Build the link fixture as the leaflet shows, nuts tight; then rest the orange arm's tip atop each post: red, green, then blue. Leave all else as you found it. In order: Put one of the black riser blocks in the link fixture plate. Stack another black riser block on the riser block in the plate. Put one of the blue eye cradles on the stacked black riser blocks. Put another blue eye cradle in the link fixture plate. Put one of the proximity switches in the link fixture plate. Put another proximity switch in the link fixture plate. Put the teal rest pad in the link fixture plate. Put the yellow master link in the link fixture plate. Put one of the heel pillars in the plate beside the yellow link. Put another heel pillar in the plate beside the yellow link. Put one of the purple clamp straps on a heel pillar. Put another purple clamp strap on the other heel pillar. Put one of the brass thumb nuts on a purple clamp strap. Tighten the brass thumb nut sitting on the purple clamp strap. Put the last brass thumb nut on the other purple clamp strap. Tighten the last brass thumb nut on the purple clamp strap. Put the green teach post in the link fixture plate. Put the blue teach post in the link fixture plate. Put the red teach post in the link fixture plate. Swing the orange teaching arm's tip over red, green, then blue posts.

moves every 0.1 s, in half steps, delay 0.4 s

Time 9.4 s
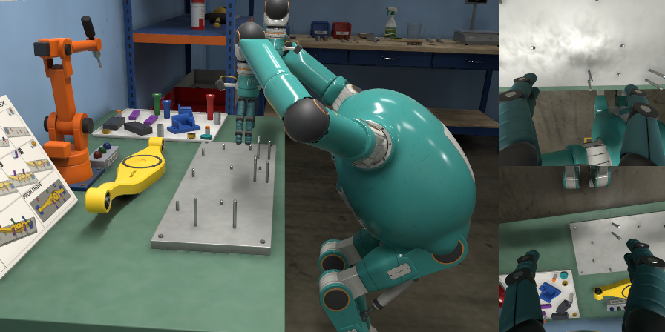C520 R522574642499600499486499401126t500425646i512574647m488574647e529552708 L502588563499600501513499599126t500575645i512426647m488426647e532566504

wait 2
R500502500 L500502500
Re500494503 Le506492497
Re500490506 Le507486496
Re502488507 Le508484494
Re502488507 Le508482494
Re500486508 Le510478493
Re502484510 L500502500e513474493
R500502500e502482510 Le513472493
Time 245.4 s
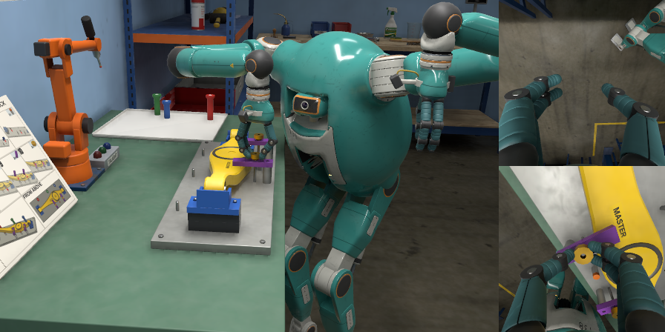C520 R508605567500600500412500547019t500482645i512517646m488519646e455555619 L593572501499600500513500599060t500539645i512462647m488462647e658533533

R501500501501410499500t500498500i500502500m500502500
R503500503501394499500t500497500i500503500m500503500e501498501
R503500503499390499500t500496500i500504500m500504500
R500500503499390499500t500494500i500507500m500506500
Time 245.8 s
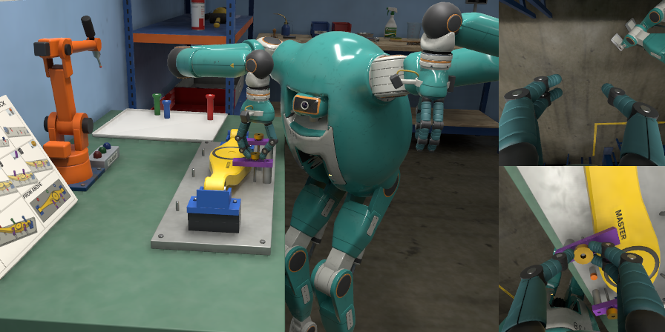C520 R508605567500600500407500536021t500481645i512518646m488520647e455555619 L593572501499600500513500599060t500539645i512462647m488462647e658533533

R500502503501392499500i500506500
R499500501500390500500i500504500m500502500
R500500503500392500500
R500498503500392500500
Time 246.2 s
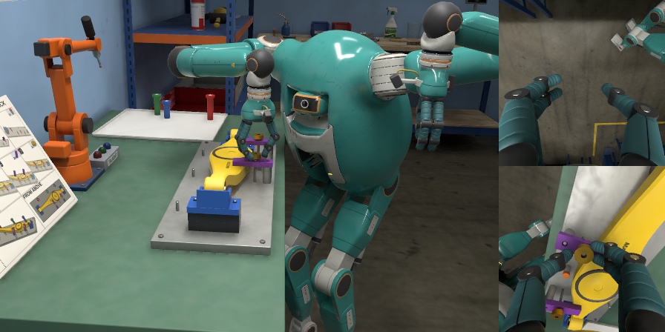C520 R509605568500600500409500458029t500477646i512522647m488524647e455555619 L593572501499600500513500599060t500539645i512462647m488462647e658532534

R499500501500392497500e497496503
R497500500500392497500
R496500501500390500500
R499500501500390500500
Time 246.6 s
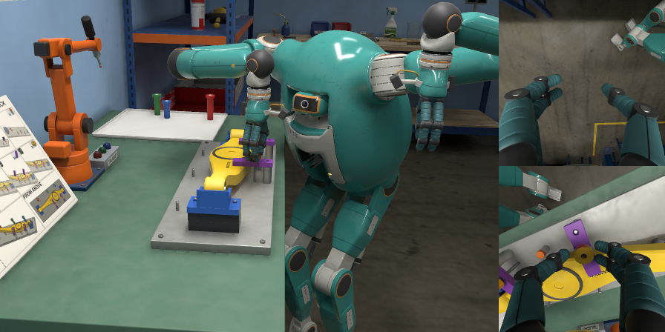C520 R509605568500600500470500405037t500473646i512527647m488527647e455556619 L593572501499600500513500599060t500539645i512462647m488462647e658532533

R499500501500392500500
R497500500500390500500
R497500500501390499500
R497500497501392499500
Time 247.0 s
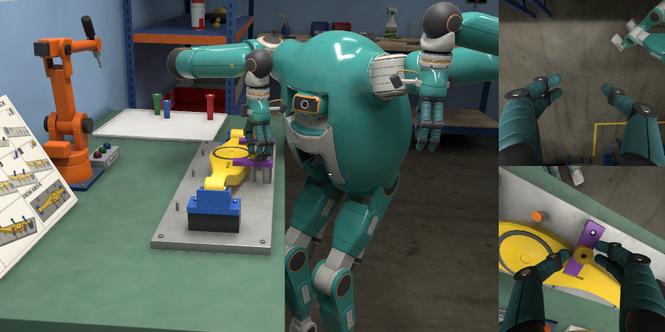C520 R508605569500600500551500414037t500473646i512527647m488527647e454556620 L593572501499600500513500599060t500539645i512462647m488462647e658533533

R497500497499390499500
R499500499499390499500e500496500
R499500499500392500500
R500500497500390500500
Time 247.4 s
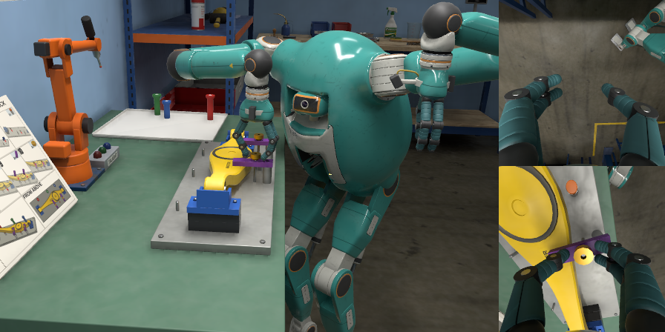C520 R508605569500600500598500479037t500473646i512527647m488527647e454557620 L593572501499600500513500599060t500539645i512462647m488462647e658533533

R501500496500390500500
R500500497500390500500
R500500497501392499500
R501500499501390499500
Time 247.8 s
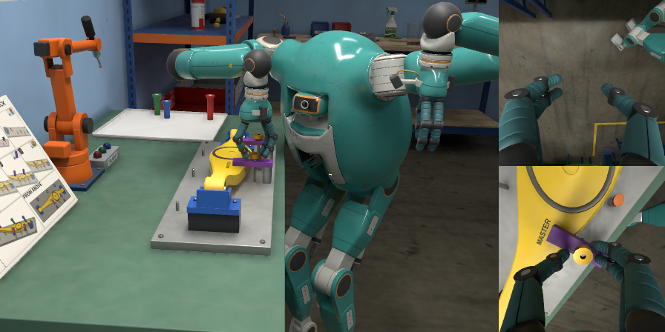C520 R507605568500600500581500558037t500473646i512527647m488527647e454557620 L593572501499600500513500599060t500539645i512462647m488462647e658533533

R501500499499390499500e500496500
R501500499499390499500
R503500500500400500500
R503500500500436500500
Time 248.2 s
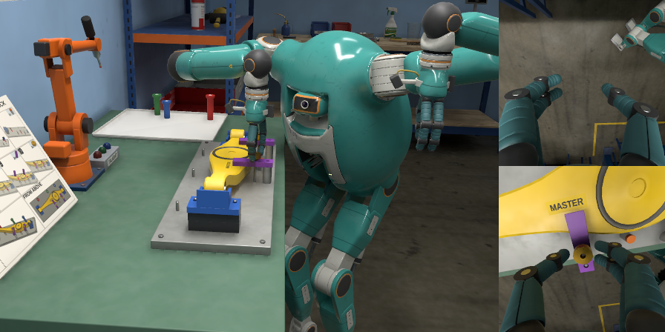C520 R508605567500600500512500599037t500473646i512527647m488527647e455558619 L593572501499600500513500599060t500539645i512462647m488462647e658533533

R500500500500478500500
hold
hold
R500500500500506500500t500505500i500496500m500495500
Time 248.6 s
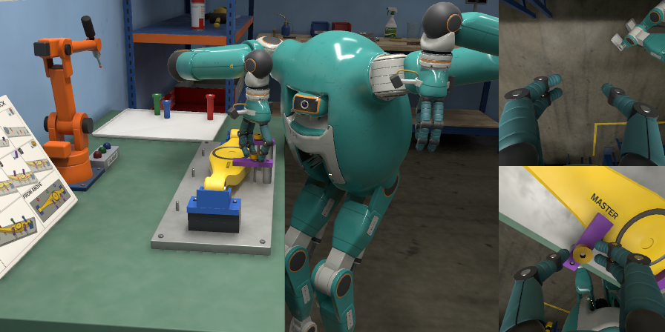C520 R508605567500600500439500580037t500473646i512527647m488527647e455557619 L593572501499600500513500599060t500539645i512462647m488462647e658533533

R500500500500520500500t500512500i500488500m500488500
R500500500500556500500t500512500i500488500m500488500
R497500500500590500500t500502500i500495500m500495500
R496502501500606500500t500504498i500499499m500496498e497496503
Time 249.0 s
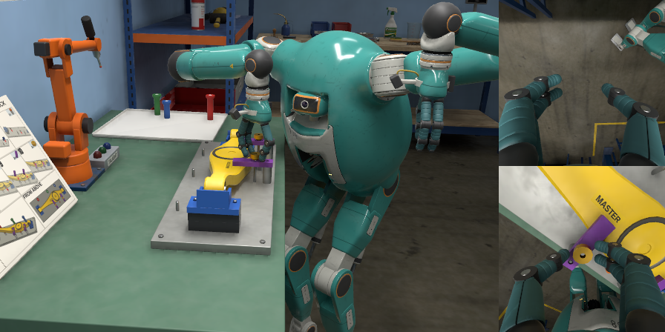C520 R508605567500600500436500577037t500473646i512527647m488527647e455557619 L593572501499600500513500599060t500539645i512462647m488462647e658533533

R497502503501608501500t500511495i500495497m500491496
R499500501500608503500t500517493i500492496m500487495
R499500501499608501500t500516493
R499498504500610500500t500517493i500491497m500486495
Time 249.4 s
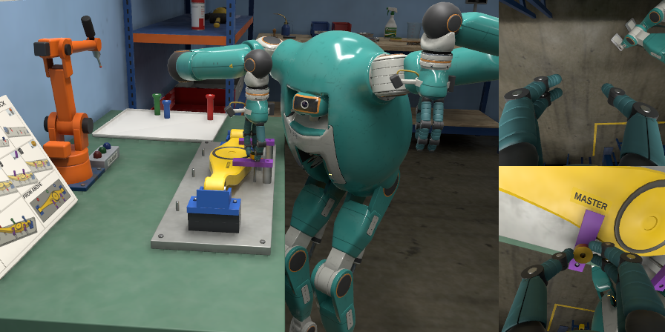C520 R508604567500600500481500598023t500480646i512518647m488520648e455558619 L593572501499600500513500599060t500539645i512462647m488462647e658533533

R500498506500612500500t500516494
R501498504501610501500e500492500
R501498504501610501500
R501498504500610500500
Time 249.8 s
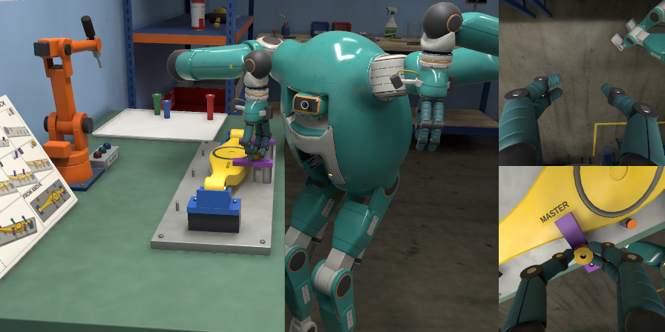C520 R507605568500600499560500580019t500482645i512516645m488520647e454557620 L593572501499600500513500599060t500539645i512462647m488462647e658533533

R503498503500610500500
R503498503501610501500
R503498503501608501500
R504500501499608501500e501492499
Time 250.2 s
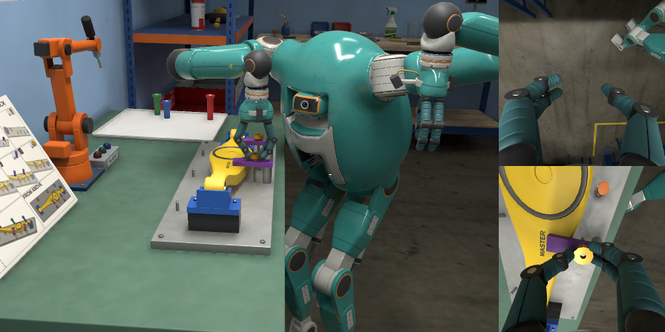C520 R508605568500600500600500510019t500482645i512516646m488519647e454557620 L593572501499600500513500599060t500539645i512462647m488462647e658533533

R504500501499610501500
R504498501500608500500
R504498499501608501500
R504500499501610501500
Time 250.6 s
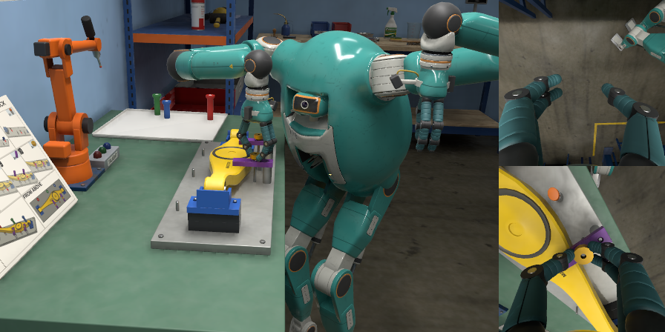C520 R508605568500600500574500433019t500482645i512516646m488520647e454557620 L593572501499600500513500599060t500539645i512462647m488462647e658533533

R504498499500610500500
R501498499500610500500i500492497m500485494e500494500
R501500499500610500500
R500500497499608501500
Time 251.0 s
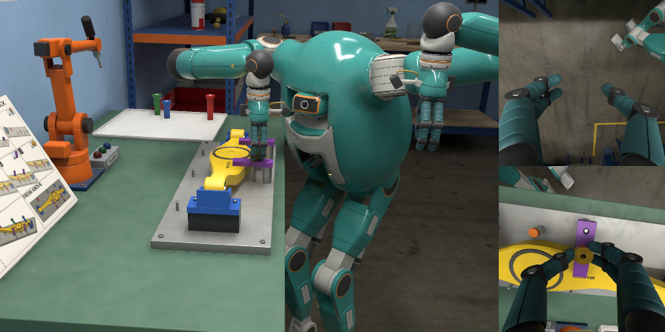C520 R509605568500600500500500400019t500482645i512516646m488520647e455556619 L593572501499600500513500599060t500539645i512462647m488462647e658533533

R500498497500608500500
R500498497500610500500
R499500499501610501500e500492500
R499498499501610501500
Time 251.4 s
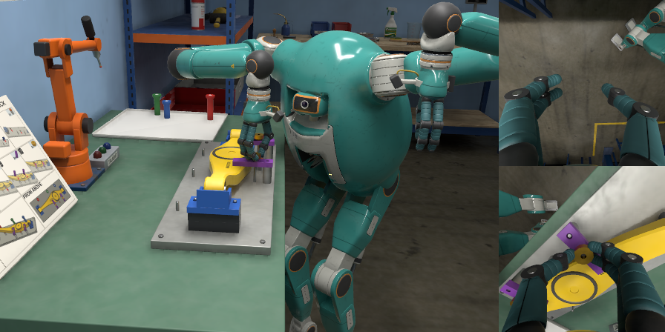C520 R509605568500600500426500433019t500482645i512517646m488520647e455556619 L593572501499600500513500599060t500539645i512462647m488462647e658533533

R499498499500602500500
R499500499500562500500
R500498500500522500500
hold
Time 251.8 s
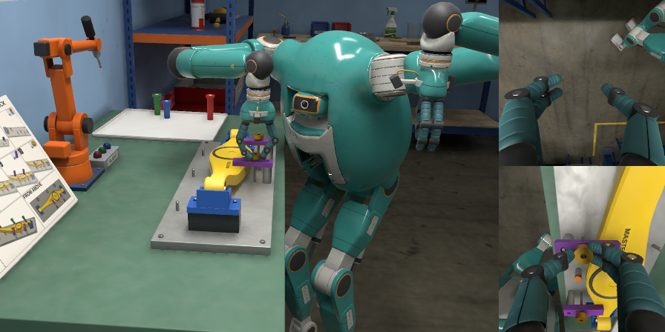C520 R509605567500600500401500510019t500482645i512517646m488520646e455555619 L593572501499600500513500599060t500539645i512462647m488462647e658533533

hold
hold
hold
hold
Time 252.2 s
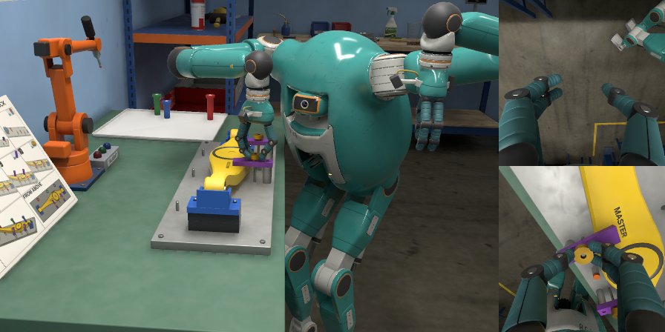C520 R508605567500600500412500547019t500482645i512517646m488520646e455555619 L593572501499600500513500599060t500539645i512462647m488462647e658532533

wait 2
R501496501500494500500t500508497i500496499m500492498
R501496501500482500500t500501500i500499500m500499500
R501498501500446500500t500498500i500501500m500501500
R501498501500410500500t500497500i500503500m500503500
R503498503500394500500t500497499i500504499m500503499
R503500503500392500500t500493500i500507500m500506500e500498500
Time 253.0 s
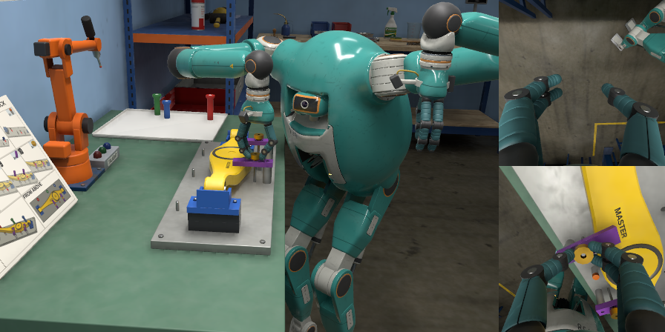C520 R508605567500600500410500543020t500482645i512517646m488520647e455555619 L593572501499600500513500599060t500539645i512462647m488462647e658532533

R501502501500390497500i500507500m500504500
R499500501501390499500
R500500503500390500500i500502501
R500500503499390499500
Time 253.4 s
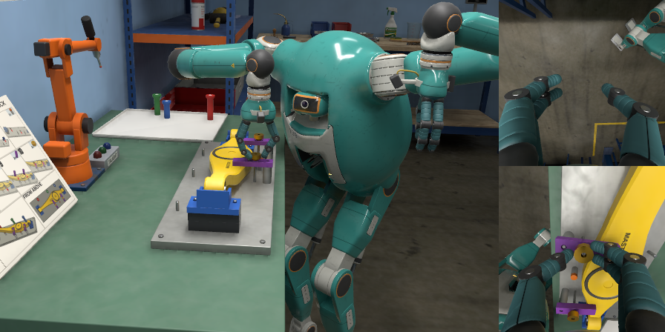C520 R509605568500600500402500478027t500478645i512521646m488523647e455556619 L593572501499600500513500599060t500539645i512462647m488462647e658532533

R499500501499390499500
R497500503500390500500e499496501
R497500503500392500500
R499500501501390499500
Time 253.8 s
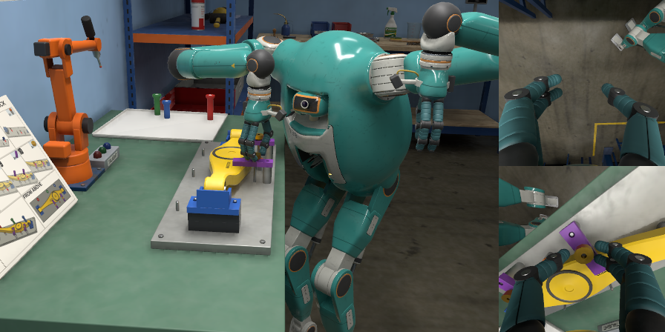C520 R509605568500600500450500413037t500473646i512527647m488526647e455556619 L593572501499600500513500599060t500539645i512462647m488462647e658532533

R497500500501390499500
R497500500500390500500
R497500500500392500500
R499500499501390499500
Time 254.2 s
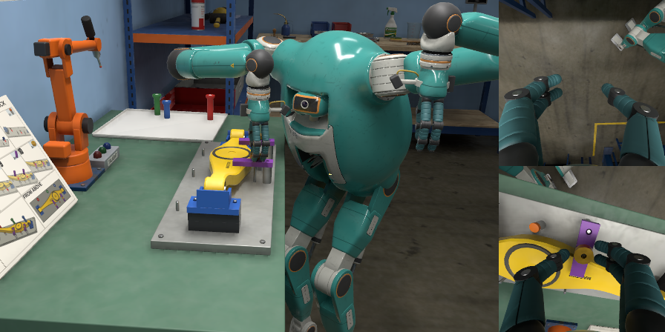C520 R508605569500600500531500405037t500473646i512527647m488526647e454556620 L593572501499600500513500599060t500539645i512462647m488462647e658533533

R499500499501390499500e499496501
R499500499499392499500
R499500499499390499500
R499500499500390500500
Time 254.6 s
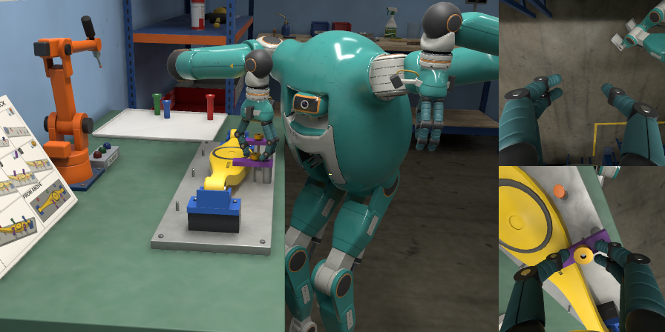C520 R508605568500600500591500460037t500473646i512527647m488526647e454557620 L593572501499600500513500599060t500539645i512462647m488462647e658533533

R499500496500392500500
R500500497500392500500
R501500499501392499500
R501500499501390499500
